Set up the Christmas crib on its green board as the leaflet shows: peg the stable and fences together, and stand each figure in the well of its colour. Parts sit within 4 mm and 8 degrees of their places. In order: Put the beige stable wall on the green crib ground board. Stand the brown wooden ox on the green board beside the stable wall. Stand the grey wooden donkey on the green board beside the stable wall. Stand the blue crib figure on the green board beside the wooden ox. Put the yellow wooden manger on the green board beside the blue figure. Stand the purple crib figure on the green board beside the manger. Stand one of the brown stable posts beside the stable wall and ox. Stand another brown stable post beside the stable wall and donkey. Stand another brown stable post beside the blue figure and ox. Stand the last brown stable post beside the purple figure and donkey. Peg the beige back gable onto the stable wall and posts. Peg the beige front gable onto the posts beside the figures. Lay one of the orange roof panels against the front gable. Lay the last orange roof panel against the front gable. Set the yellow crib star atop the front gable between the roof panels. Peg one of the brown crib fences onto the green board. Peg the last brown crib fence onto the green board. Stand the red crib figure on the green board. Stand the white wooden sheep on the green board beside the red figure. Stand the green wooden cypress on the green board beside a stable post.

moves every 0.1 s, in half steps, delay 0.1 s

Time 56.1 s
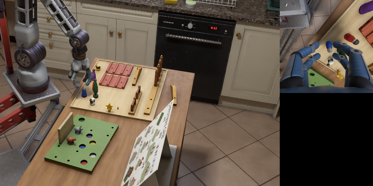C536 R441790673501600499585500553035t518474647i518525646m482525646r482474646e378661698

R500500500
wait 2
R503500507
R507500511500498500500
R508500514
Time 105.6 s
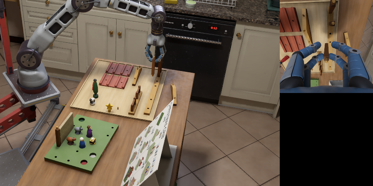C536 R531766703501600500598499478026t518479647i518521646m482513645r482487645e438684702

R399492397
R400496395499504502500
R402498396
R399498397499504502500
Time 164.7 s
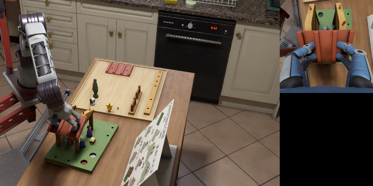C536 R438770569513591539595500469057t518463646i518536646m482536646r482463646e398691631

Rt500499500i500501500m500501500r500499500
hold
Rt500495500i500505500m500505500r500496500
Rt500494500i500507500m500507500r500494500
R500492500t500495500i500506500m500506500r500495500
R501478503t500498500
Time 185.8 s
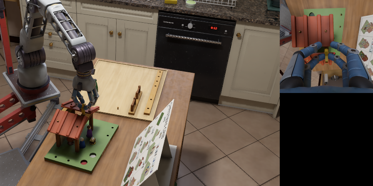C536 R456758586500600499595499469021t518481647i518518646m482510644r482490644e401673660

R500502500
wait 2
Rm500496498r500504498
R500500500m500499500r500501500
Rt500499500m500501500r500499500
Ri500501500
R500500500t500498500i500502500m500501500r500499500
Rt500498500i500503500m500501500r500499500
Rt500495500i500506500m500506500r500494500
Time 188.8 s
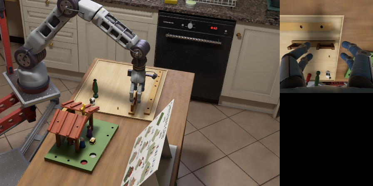C536 R514788646500600499480499402083t518451647i518549647m482549647r482451647e434684677

R502528501500502500500
R500510500
hold
hold
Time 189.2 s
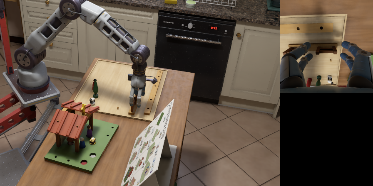C536 R514792647500600499479499402083t518451647i518549647m482549647r482451647e436685677

hold
R500508500
R500518500
R500526500
R498528499
R500524500
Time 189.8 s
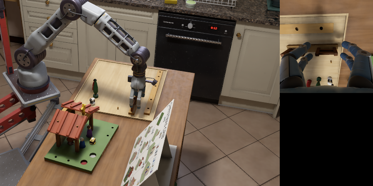C536 R514795647500600499479499402083t518451647i518549647m482549647r482451647e437687676

R500514500
R500506500
hold
hold
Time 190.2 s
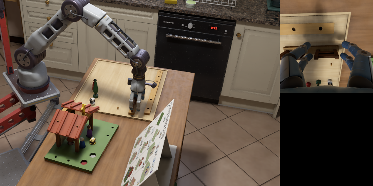C536 R514798647500600499479499402083t518451647i518549647m482549647r482451647e438687676

hold
Rm500488500r500512500
Rm500492502r500508502
Rm500488500r500512500
Rm500488499r500512499
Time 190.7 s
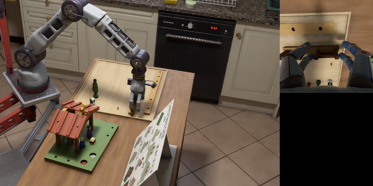C536 R514798647500600499479499402082t518451647i518549647m482543648r482457647e438687676

Rm500488499r500512499
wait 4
R500490500
R500474500
R501446498
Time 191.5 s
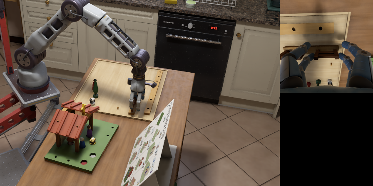C536 R514796646500600499479499402083t518450647i518549647m482542647r482458647e437686676

R499418497500502500500
R495388492500506500500
R489368487500510500500
R481362477500512500500
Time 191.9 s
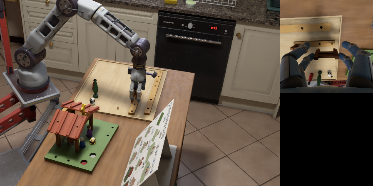C536 R513775645501600499476499403083t518450647i518549647m482542647r482458647e430681678

R475364468500514500500
R465370453502518501500
R455378440502524501500
R442392425499530502500
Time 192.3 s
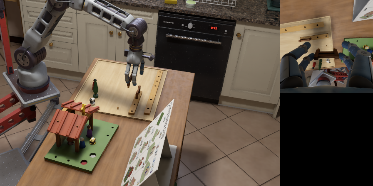C536 R506749636501600500464500407083t518450647i518549647m482542647r482458647e421675677

R434406416499536502500
R427424404499540502500
R421438398500544500500
R417454394500548500500
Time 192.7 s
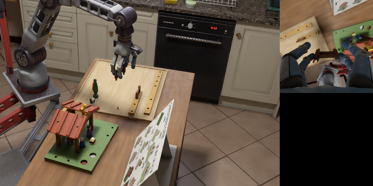C536 R491732618501600499440500420083t518450647i518549647m482542647r482458647e413673672

R415468390500552500500
R414480387499556502500
R412490386499556502500
R412500386499556502500
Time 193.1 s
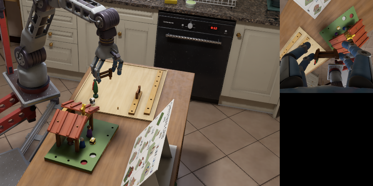C536 R473727596501600499414500448083t518450647i518549647m482542647r482458647e408674664

R411508385499556502500
R412518386499554502500
R414528387500552500500
R417542394500550500500
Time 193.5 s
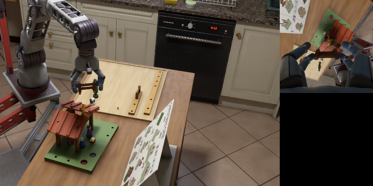C536 R455730573500600499401500484083t518450647i518549647m482542647r482458647e404678652

R420558397499546502500
R427576404499540502500
R432592412499534502500
R442608425498530499500
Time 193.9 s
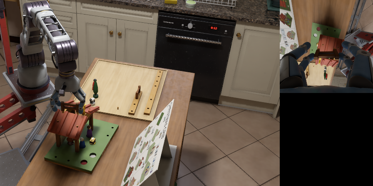C536 R440745554500600500401500513083t518450647i518549647m482542647r482458647e400684639

R453620439498524499500
R464628455497518501500
R474636466499514502500
R483636478499512502500
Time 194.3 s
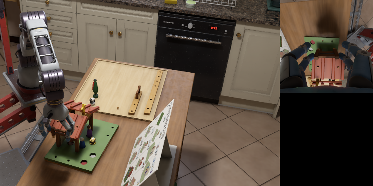C536 R432770543500600499404500527083t518450647i518549647m482542647r482458647e399691631

R490632489500510500500
R499598513
R507560530
R511526532
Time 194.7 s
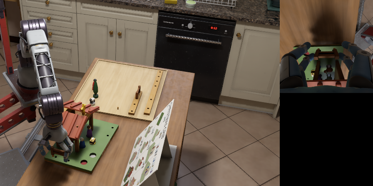C536 R431791544500600500405500531083t518450647i518549647m482542647r482458647e400695627

R508514521
hold
hold
R500500500
